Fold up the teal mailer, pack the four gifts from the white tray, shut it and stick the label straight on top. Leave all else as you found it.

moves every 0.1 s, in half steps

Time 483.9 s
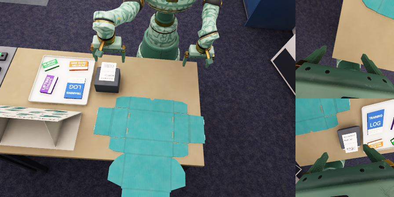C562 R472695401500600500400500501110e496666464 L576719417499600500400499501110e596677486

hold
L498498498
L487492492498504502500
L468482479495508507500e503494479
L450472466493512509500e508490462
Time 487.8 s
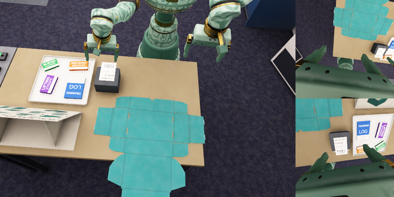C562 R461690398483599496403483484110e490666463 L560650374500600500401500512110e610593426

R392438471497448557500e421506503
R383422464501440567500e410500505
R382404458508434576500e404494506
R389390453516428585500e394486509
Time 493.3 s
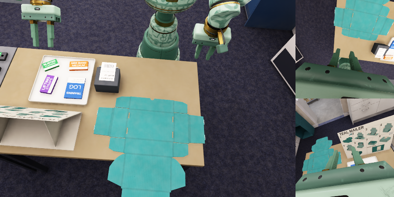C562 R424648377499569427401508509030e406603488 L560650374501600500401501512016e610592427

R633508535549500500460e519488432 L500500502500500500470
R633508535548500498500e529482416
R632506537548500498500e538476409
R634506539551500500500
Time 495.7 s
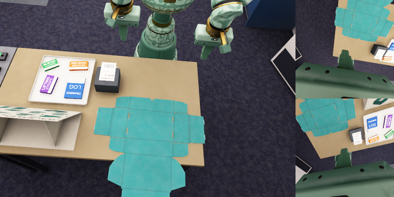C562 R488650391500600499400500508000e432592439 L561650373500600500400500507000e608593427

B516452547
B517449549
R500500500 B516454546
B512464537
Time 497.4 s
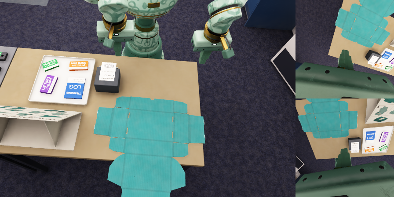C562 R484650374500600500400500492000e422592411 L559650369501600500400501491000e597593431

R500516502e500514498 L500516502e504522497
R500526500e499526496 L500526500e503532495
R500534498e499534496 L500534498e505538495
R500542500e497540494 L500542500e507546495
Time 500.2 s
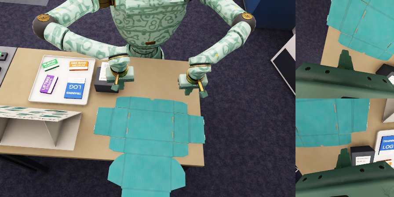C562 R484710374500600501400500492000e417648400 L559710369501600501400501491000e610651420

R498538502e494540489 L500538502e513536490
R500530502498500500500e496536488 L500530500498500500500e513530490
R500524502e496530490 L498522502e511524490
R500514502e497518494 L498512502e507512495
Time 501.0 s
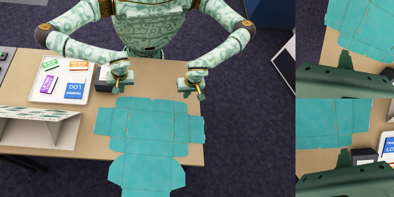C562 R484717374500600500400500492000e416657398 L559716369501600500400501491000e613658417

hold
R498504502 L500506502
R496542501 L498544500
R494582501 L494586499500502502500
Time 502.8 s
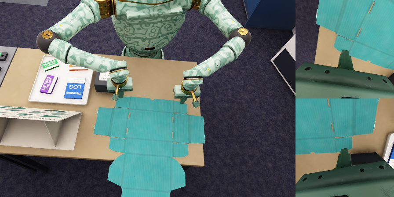C562 R483731374500600500400500492000e415664398 L558731369500600500400500492000e612667416

R503572506500502500500 L511568502
R503574504 L509572503500498500500
R500556502 L504552501
R499538504 L500534502
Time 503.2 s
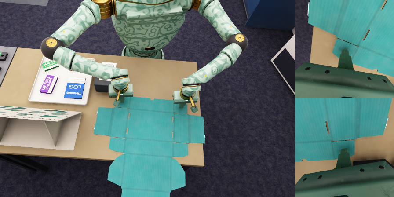C562 R483745375500600500400500492000e416672396 L560745369500600500400500491000e613675417

R499524504 L500522502
R500512500 L500512502
hold
R500502500
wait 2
L500502500
R500504500 L500506500
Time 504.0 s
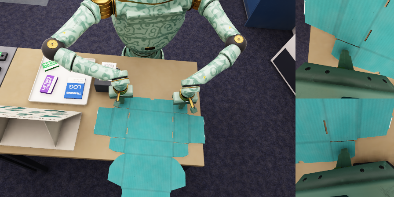C562 R483748375500600500400500492000e417674396 L560747369500600500400500491000e612677417

hold
hold
R500506500
R502506502 L500508502
R507506503500496500500 L507508515500496500500
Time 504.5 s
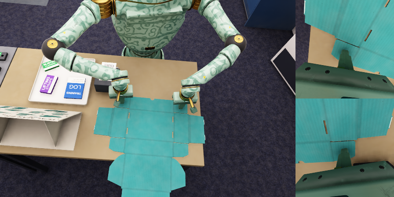C562 R483748375500600500400500492000e417674396 L560747369500600500400500491000e612677417

R511506506500492500500 L513508528500492500500
R516506510500490500500 L516508538500490500500
R518506509502488500500 L516508538502490500500
R518508509502488500500 L516508538502490500500
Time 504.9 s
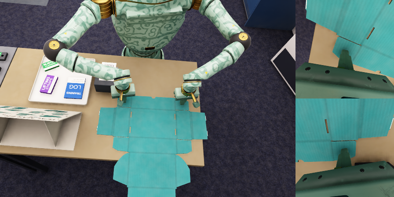C562 R486748377499600500401499484000e418674395 L562747376500600499401500484000e618676419

R520506509500490498500 L518508538502488500500
R520506509500490498500 L518508538502488500500
R520506509500490500500 L516508538502490500500
R519506507500490500500 L514508538502490500500
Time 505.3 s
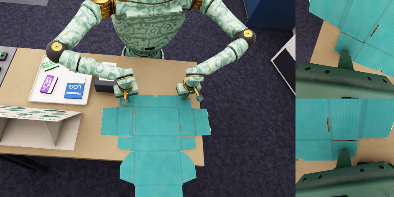C562 R489748378499600500403499477000e421674394 L566747383500600499403500476000e623675423

R519506507500490498500 L516508538502490500500
R520506509500490498500 L516508538502490500500
R520508509500488500500 L516508536502488500500
R520508509502488500500 L514508536502488500500
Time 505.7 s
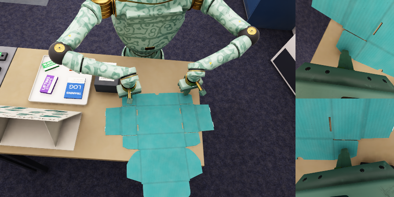C562 R493748379499600500405499469000e424675392 L568747390500600499405500468000e628674427

R522506509502490498500 L514508538502490500500
R526506510500490498500 L519508540502490500500
R528506512500490500500 L521508539502490500500
R520506511 L514508526
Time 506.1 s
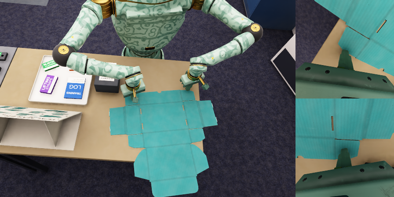C562 R497748381499600500407499462000e428675391 L572747398500600499408499462000e633673431

R509502505 L508504513502498500500
R500484498500500498500 L498484502
R493460493500502498540 L495460497502500500540
R484438490501510494540 L503438495499510504540
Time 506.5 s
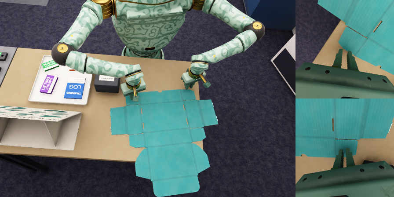C562 R497742380500600500407501463025e428673391 L572741398499600500407499462031e634670432

R480434491503518491540 L514436498497518509540
R482442491502520489521 L518444499498520511520
R486456490503518491500 L516456499497518509500
R491478493503512495500 L510478498499512504500
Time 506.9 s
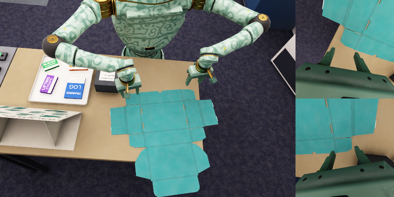C562 R494732378507600501403507475061e420667394 L575731397493600498404493474060e639666438

R496500499 L504500499
hold
hold
R500500502
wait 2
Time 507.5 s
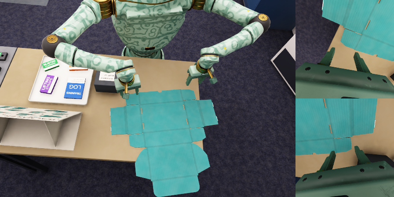C562 R493732378507600502403508477061e420667394 L576731397492600498403492476060e639666438

hold
R507526507497502507460 L491522479501502496460
R514552512496502513460 L483544460502502489460
R514562510498502511460 L483556456502502489460
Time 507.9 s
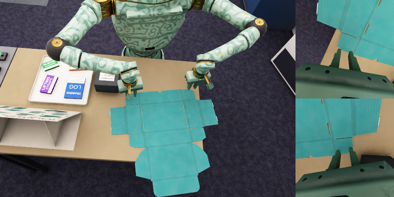C562 R495737379503600501403503478027e424669392 L574736393496600499403496477024e635668433

R507556507499502506473 L487552468501502492476
R503540506 L492544485
R500524502 L495534497
R500516500 L500524500
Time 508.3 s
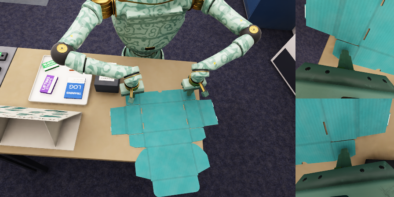C562 R496747380500600500402500479000e427673391 L572746388500600500403500478000e630673429

R500514500 L500518500500500500500
R500508502 L498510500
hold
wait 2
L499506504
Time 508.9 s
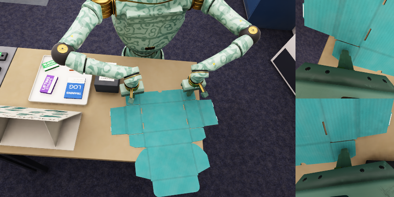C562 R496748380500600500402500479000e427674391 L572747388500600500403500478000e630674428

R500508502500494500500 L497506517500494500500
R500508502500490500500 L495506531500490500500
R500508502500486500500 L492506540500488500500
R500508502500486500500 L492506540502486502500
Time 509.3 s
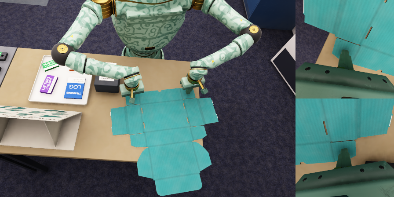C562 R496748380500600500403500474000e427674391 L571747392500600499404500473000e631673430

R500508502500486500500 L492506540502486502500
R503508504500486500500 L495506541502486500500
R505508507500486500500 L495506543502486500500
R506508511500488500500 L497506545502488500500
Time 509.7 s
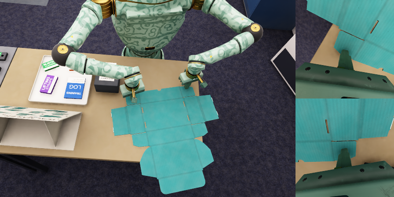C562 R496748380500600500407500463000e427675391 L570747401500600499407500462000e633673431

R506508511 L499506533502492500500
R503504508 L501502516
R500484500502498498500 L498482500
R495460495502500498540 L499458492500502502540
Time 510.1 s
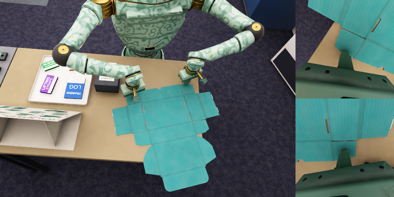C562 R497747381500600500408500460000e427674391 L570746405500600500409500459000e634671432

R489438492501510496540 L508438487499510504540
R485434494503518491540 L521436482497518509540
R485442494504520489523 L525444482498520511521
R485454494505520491500 L524454484497518509500
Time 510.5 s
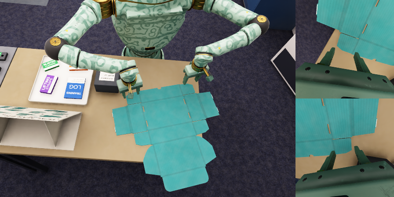C562 R494734380506600502405506470060e421667394 L573733401495600499405494469060e638666437

R491478495501512496500 L515478492499512504500
R496500499 L504500497
R500508500 L500508500
hold
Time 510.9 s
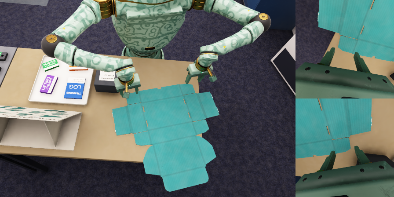C562 R493732379508600502404508475060e419666395 L575731400492600498404492474060e640665439

L500500502
hold
R500504500500502500500 L500504498
R502530502500504500500 L502528489500504500500
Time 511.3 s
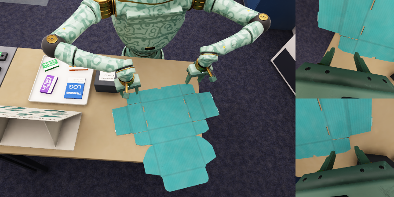C562 R493733379507600502403508476060e419667395 L575732399493600498404492474060e640666439

R504556501500508500500 L503554481500508500500
R502562500 L504562485
R500552500 L501552494498502500500
R500532502 L498534500
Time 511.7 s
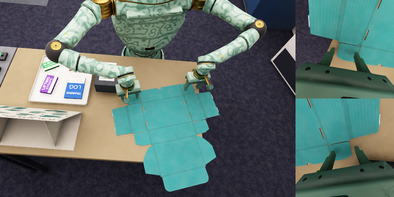C562 R494745379507600502403507479060e421673394 L576744397492600499403492478060e638673437

R500520502 L498522502
R500514500 L500516502
R500514502 L500512502
R500508502 L500508500
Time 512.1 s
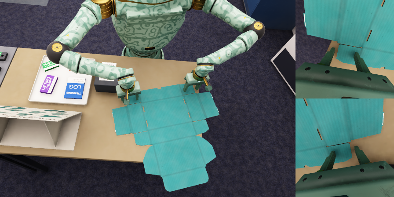C562 R494748379507600501403507478060e421675394 L575747397492600498403492478060e638675437

L500504500
hold
R500506502502500498500
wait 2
R507504503 L494504499
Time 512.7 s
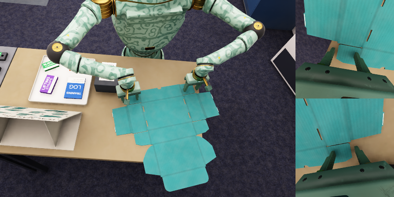C562 R494748379507600501403507478060e421675394 L575747397493600498403493478060e638675437

R513504506 L486502498
R519502507 L479502495
R521502507 L481502495
R515502504 L487502496
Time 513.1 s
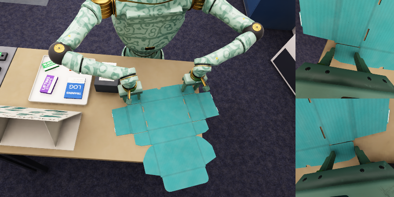C562 R496748379506600501403506478062e424675393 L573747396494600499403493477061e636675435

R511498502 L492498499
R511488502503500491500 L492488499497500509500
R509474505504500485500 L492474499496500515500
R511464506504500477500 L490464500495502521500
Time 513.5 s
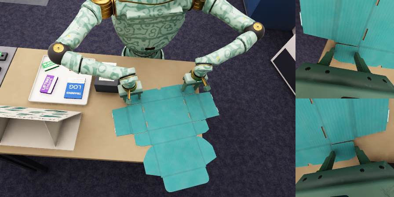C562 R496745379510600502403510479062e422675393 L573745396490600498403490477061e637674436

R511462506505498471500 L486462500492502528500
R515460506509498466500 L484462499492500536500
R517460505510500462500 L480460499492500540500
R521462507510500460500 L477460498492500540500
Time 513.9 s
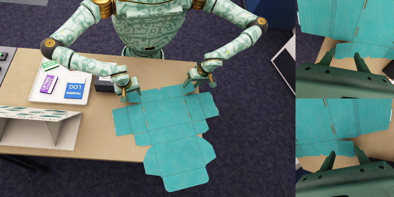C562 R498737380530595507407531479061e413675399 L571736396469595493408469479061e644675445

R524464508509500458500 L475464498493500542500
R526466510509500458500 L471468497491500542500
R530472509510500460500 L469474495491500542500
R532478511510500462500 L465478496492502540500
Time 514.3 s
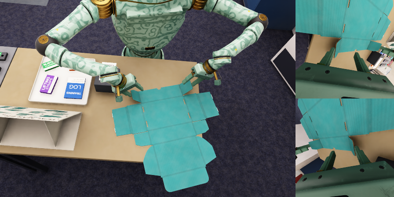C562 R502729381555583512419556482061e407678405 L567728395445582487420443482060e648678453

R536486510509500466500 L461488494493500534500
R540502512 L456504493
R544520511502500498500 L454522491501500504500
R549538512499498508500 L450542490505502493500
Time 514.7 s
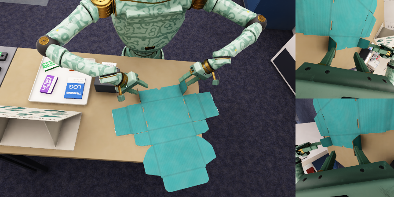C562 R508725382566574514428567484059e408681404 L561724393435574484428433484058e647681452

R550542508498500512500 L451542486504500487500
R540534510495502517500 L460532492503498481500
R533536513493500521500 L467536497505498479500
R523538506496500523500 L477540496505500479500
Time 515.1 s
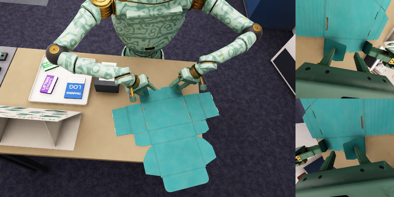C562 R518736385555583512419556482060e419682396 L551735391446583487419444481060e639682440

R514536502495502521500 L487536496505500479500
R506526501496500513500 L496524499502500486500
R500516502499500504500 L498514502
L500510502
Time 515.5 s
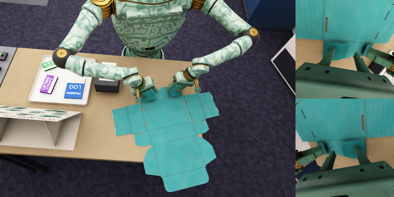C562 R520742385546588510414547481060e425682393 L549741391454588489414453480060e635682435

hold
hold
hold
hold
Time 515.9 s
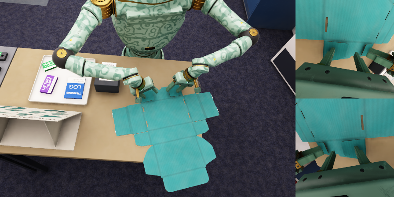C562 R520742385546588510414547481060e425683393 L549741391454588489414453480060e635683435

R481472495499500504500e490470500 L519472505501500496500
R460442490498500511500 L540440508502500489500
R447430488496500513500 L555426511504500487500
R443434485496500515500 L560430510506500485500
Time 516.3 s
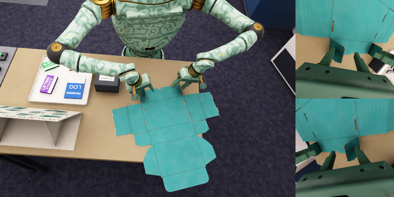C562 R513733383541591509411542480060e420674394 L556732392460591490411459480060e638675437

R446446466497500519500 L565446487505500481500
R458460444497498521500 L566464457505500479500
R474482415496498523500 L565486425506500477500
R486498391494500525500 L564500405508500474500
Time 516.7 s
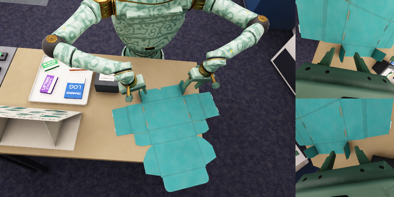C562 R504724371528596506406528479060e421666394 L570724384474596494406473478060e638667436

R491506380494500525500 L562506393506500473500
R495510379494500525500 L559510391504500475500
R499518385495500519500 L552522394503500481500
R506532390494500515500 L542538398502500488500
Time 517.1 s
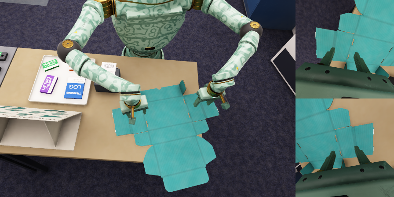C562 R503727346511599504403512478060e438666387 L582727361490599499403490477060e625667424

R512548401 L528552410
R517558416 L518560426
R512564447498502500500 L509562458
R506564477 L504560485
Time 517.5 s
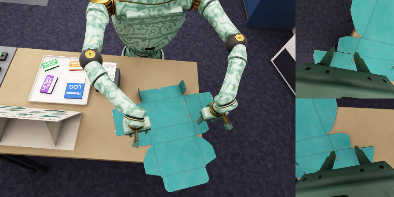C562 R505737330508600503403508478060e457674384 L586738346492600500403492477060e611675416

R503548493 L500542498
R500532500 L500526500
R500522500 L500518500
R500518500 L498516500
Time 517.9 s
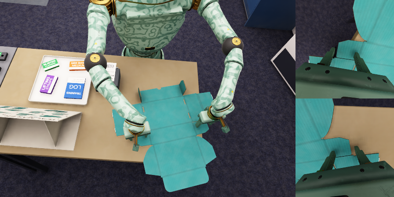C562 R505747328508600502403508479060e459679385 L587747346492600499403492477060e609679416

L498510500
R500506502
hold
hold
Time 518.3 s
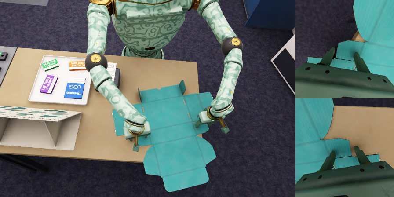C562 R505747328507600502403507478060e460679385 L586747346492600498403492477060e609680416

R509504503 L494502499
R514504502 L489500498
R521504503 L485500496
R521504503 L487500496
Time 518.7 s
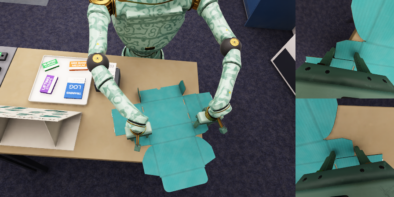C562 R507747328506600502403507479061e461680385 L584747345492600498403492477060e608680415

R517502503 L492500499
R512500502499498496500 L494496499
R512490502501498492500 L494486499499500506500
R511476504504498485500 L492474499498500512500e515484506
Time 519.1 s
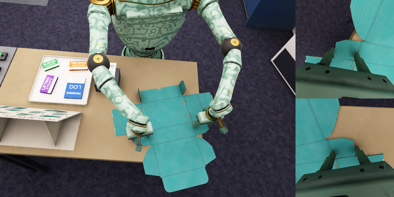C562 R508746328508600502403508478061e462679385 L584746345491600498403491477061e608680415

R511464504504498477500 L490464500495502519500e524484510
R513460506505500471500 L488460500492502528500
R517460505507500466500 L484460499491500534500
R519460505510500462500 L481460497492500538500
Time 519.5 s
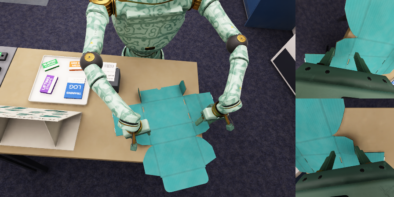C562 R509738328528596506406528479061e455678385 L583738345472596493407471478061e614678418

R521460507510500460500 L477460498492500540500
R519462507510500460500 L479462497492500540500
R521464507508500462500e478508504 L479464497490500538500
R521466507508500462500e482508503 L477466496490500538500
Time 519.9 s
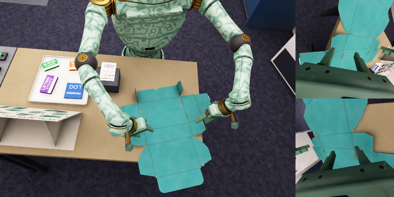C562 R514731329553584512418554482060e449680385 L578730344447584488418445481060e620680421

R526472508508500464500 L473472494492500536500
R528480508507500468500 L470480493493500532500
R534494507 L466494491
R538510510500500500500 L463510494500500500500
